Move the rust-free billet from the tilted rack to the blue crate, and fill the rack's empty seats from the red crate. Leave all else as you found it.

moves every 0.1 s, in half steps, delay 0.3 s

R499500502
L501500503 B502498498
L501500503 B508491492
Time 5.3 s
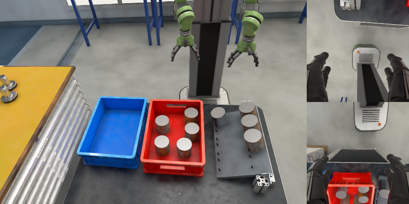C547 R524696516500600500600500492126t518426647i518574647m482574647r482426647e525661588 L604706505500600500400500508126t518574647i518426647m482426647r482574647e624667576

B516482485
R493502495 B523473478
B530465471
B535458466
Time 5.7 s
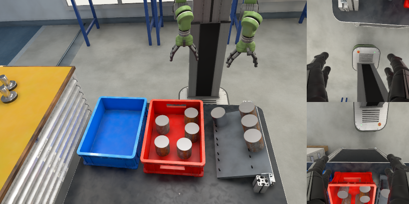C547 R519696516499600500599501489126t518426647i518574647m482574647r482426647e521662586 L599706503499600500401499511126t518574647i518426647m482426647r482574647e619667572

B539454462
B541451460
L501498503 B542450459
B541451459
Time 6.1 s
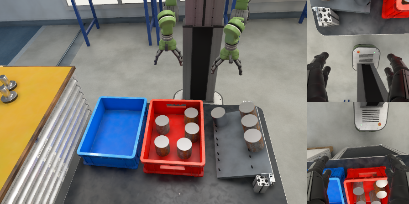C547 R491697508500600500598500480126t518426647i518574647m482574647r482426647e502662579 L569706487500600500402500520126t518574647i518426647m482426647r482574647e598667555

B539454461
B535457465
B531463469
B525470475
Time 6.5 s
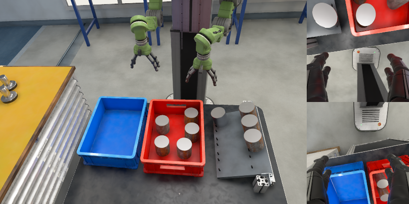C547 R458697503500600500595500468126t518426647i518574647m482574647r482426647e477661573 L533706473500600500405500532126t518574647i518426647m482426647r482574647e570666537

B519479482
B511488490
R510496502
hold
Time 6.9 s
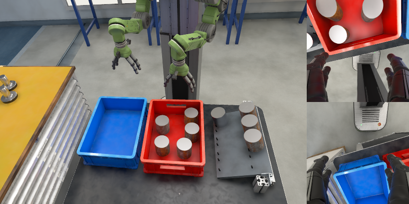C547 R436697503501600500592499461126t518426647i518574647m482574647r482426647e461661571 L508706467501600500408501539126t518574647i518426647m482426647r482574647e551666528

hold
hold
hold
hold
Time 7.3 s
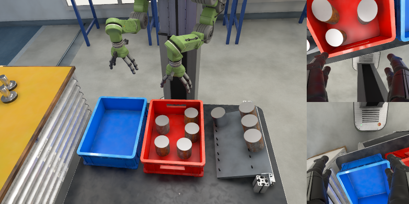C547 R436696503500600500592500460126t518426647i518574647m482574647r482426647e460661571 L508706467500600500408500540126t518574647i518426647m482426647r482574647e549666527

hold
hold
hold
L517500496496488498500t500498500i500502500m500502500r500498500
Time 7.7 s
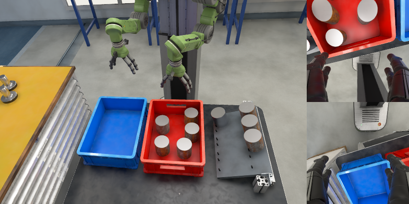C547 R435697503500600500592500460126t518426647i518574647m482574647r482426647e460661571 L507706467500600500408500540126t518574647i518426647m482426647r482574647e549667527

L529504488491474496500t500493500i500507500m500507500r500493500
L533506483490468494500t500488500i500512500m500512500r500488500
L534504482490466494500t500489500i500511500m500511500r500489500
L536504482490464494500t500491500i500511500m500511500r500489500
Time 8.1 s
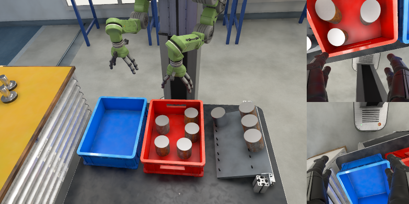C547 R435696503500600500592500460126t518426647i518574647m482574647r482426647e460661571 L510706465501600497405502531126t518571647i518429647m482429647r482571647e550668528

L536504482488466493500t500494500i500511500m500511500r500489500
L537506483488466493500t500495500i500511500m500511500r500489500
L537506483490466494500t500495500i500509500m500509500r500491500
L536504481490466494500t500494500i500504500m500504500r500496500
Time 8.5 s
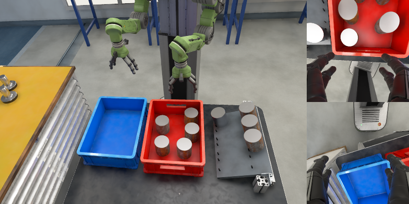C547 R435696503500600500592500460126t518426647i518574647m482574647r482426647e460661571 L518707461508599490400508505100t518559647i518443647m482443647r482557647e550670529

L536504482490466494500t500492500i500503500m500503500r500497500
L536506482488466493500t500499500i500507500m500507500r500493500
L536506482488466493500t500487500i500527497m500527497r500473497
L536506482490466494500t500499500i500500499m500500499r500500499
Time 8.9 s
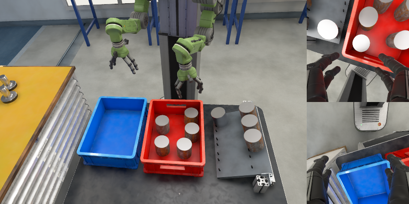C547 R435696503500600500592500460126t518426647i518574647m482574647r482426647e460661571 L526709457515598486403512479085t518551647i518451647m482451647r482549647e550673530

L534504482490466494500t500498500i500494500m500494500r500506500
L536504482488466493500
L536506482488466493500
L536506482490466494500
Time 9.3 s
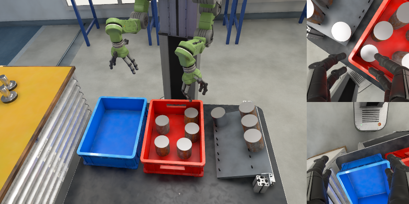C547 R435696503500600500592500460126t518426647i518574647m482574647r482426647e460661571 L534710452524596483413513453071t518546647i518459646m482459646r482541646e550675529

L536504481490466494500
L534506482490466494500
L534508482488466493500
L533512483488466493500
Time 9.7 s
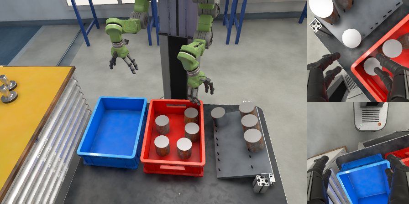C547 R435696503500600500592500460126t518426647i518574647m482574647r482426647e460661571 L542711448532593483428512432079t518547647i518452647m482452647r482548647e548677527

L530512485490466494500
L525516487490466494500
L524520489488466493500
L522524488488466493500
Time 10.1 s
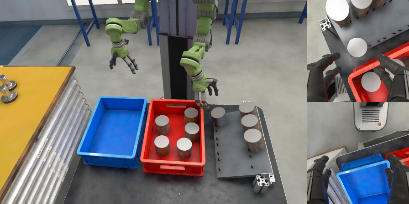C547 R435696503500600500592500460126t518426647i518574647m482574647r482426647e460661571 L549714444541590485449509415079t518547647i518452647m482452647r482548647e547679523

L520526489490466494500
L516530492490468494500
L513528495490470494500
L507516499494482498500
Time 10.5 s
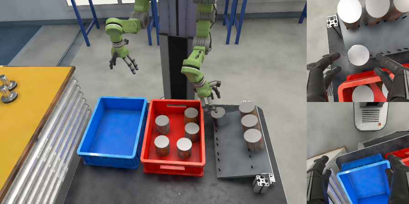C547 R435696503500600500592500460126t518426647i518574647m482574647r482426647e460661571 L554719441549587490473504404079t518547647i518452647m482452647r482548647e546682519

L502504501498494499500
hold
hold
hold
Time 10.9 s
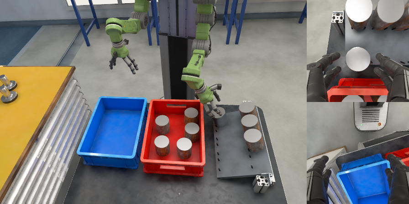C547 R435696503500600500592500460126t518426647i518574647m482574647r482426647e460661571 L556723440552585493488500401079t518547647i518452647m482452647r482548647e545683517

hold
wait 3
L504512502
L508528501
L515544500499500502500
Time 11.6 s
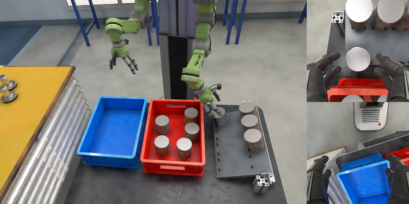C547 R435696503500600500592500460126t518426647i518574647m482574647r482426647e460661571 L556723440552585493487500401079t518547647i518452647m482452647r482548647e545683517

L518552499
L517548501
L514540502t500498500i500503500m500503500r500497500
L513532501t500495500i500505500m500505500r500495500
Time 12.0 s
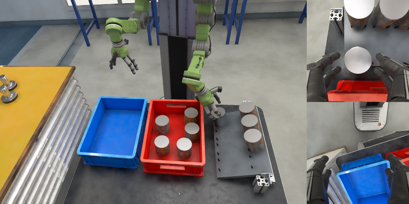C547 R435696503500600500592500460126t518426647i518574647m482574647r482426647e460661571 L558730440552585493487500401079t518547647i518452647m482452647r482548647e546686518

L511526500
L506514500i500505500m500505500r500495500
Lt500496500i500505500m500505500r500495500
Lt500496500i500505500m500505500r500495500
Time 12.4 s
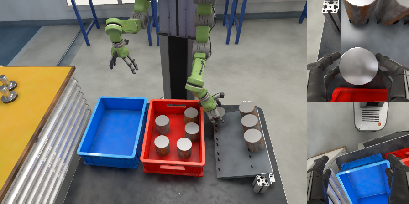C547 R435696503500600500592500460126t518426647i518574647m482574647r482426647e460661571 L561739439552585493487500401073t518544647i518455647m482455647r482545647e546688518

Lt500496500i500505500m500505500r500495500
Lt500501499i500500499m500505500r500499500
Lt500492499i500511499m500511499r500489499
Lt500477495i500532492m500531492r500469492
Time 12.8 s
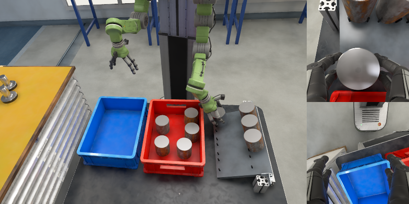C547 R435696503500600500592500460126t518426647i518574647m482574647r482426647e460661571 L561740439552585493487500401066t518541647i518459646m482461647r482540647e546688518

Lt500464489i500549482m500547481r500451481
Lt500461486i500552478m500551477r500448477
Lt500462487m500550478
Lt499463487
Lr500450478
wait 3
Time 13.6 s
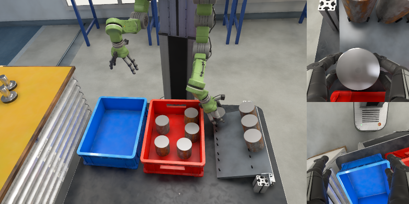C547 R435696503500600500592500460126t518426647i518574647m482574647r482426647e460661571 L562740439552585493487500401060t519538646i518462646m482463646r482537646e546688518

hold
L498496504
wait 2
L496482505
L493464506
L488434504
L481400503498502499500
L477376503498510499500
L471350503500518500500
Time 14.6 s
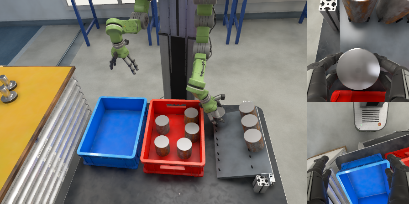C547 R436697502500600501592500460126t518426647i518574647m482574647r482426647e460661571 L562739440551586494487501401060t519538646i518462646m482463646r482538646e547687519

L468352499501524503500
L463366495501528503500
L442404499506530502500
L416428499506532502500e489462491
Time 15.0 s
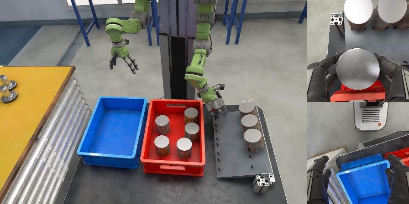C547 R435696503500600500592500460126t518426647i518574647m482574647r482426647e460661571 L557716441549587491478502402060t519538646i518462646m482463646r482537646e546680519

L398454501503530503500
L392470500503528503500
L391484502503528503500
L393486503502526505500
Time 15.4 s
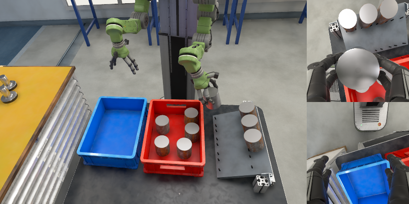C547 R436696503500600500592500460126t518426647i518574647m482574647r482426647e460661571 L543702441543589485456506410060t519538646i518462646m482463646r482537646e544673517

L394482503502526505500
L393478503502528505500
L391478502502528505500
L391478502502526505500
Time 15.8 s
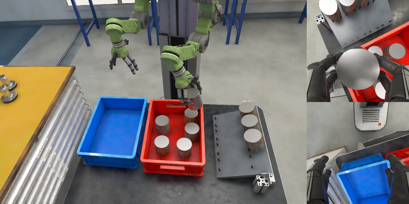C547 R435696503500600500592500460126t518426647i518574647m482574647r482426647e460661571 L520703441537591480439508421060t519538646i518462646m482463646r482537646e538671512

L390478504501526507500
L391478502501528507500
L393476503503528508500
L393476503503528508500
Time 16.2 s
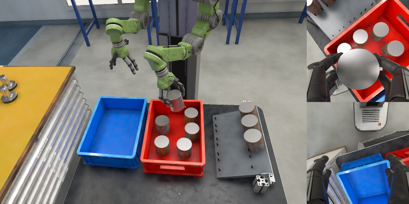C547 R435696503500600500592500460126t518426647i518574647m482574647r482426647e460661571 L498703441531593478425509435060t519538646i518462646m482463646r482537646e529670507

L393476503501528507500
L391476502501526507500
L391474502501526509500
L393474503502528510500
